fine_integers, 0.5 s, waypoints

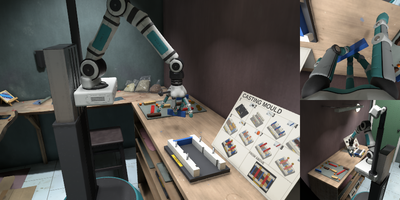R 503 -126 127, 1 1 -100, 51 86 1, 9, tips 0 -12 147, 94 -30 144, 8 11 146, -7 11 146, -89 -29 145. Base. Camera 295 -1234 584, 6 94 -33, 100 -7 -3
50276,-12607,12745,8248,30282,149,943,0,-1196,14680,9447,-3045,14354,753,1092,14587,-732,1065,14597,-8886,-2908,14458,0,0,0

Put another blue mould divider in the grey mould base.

51701,-27297,13415,463,31356,-41,0,0,186,13908,9917,-3195,14022,330,151,14016,-361,61,14064,-8891,-2918,14450,4,4,-1
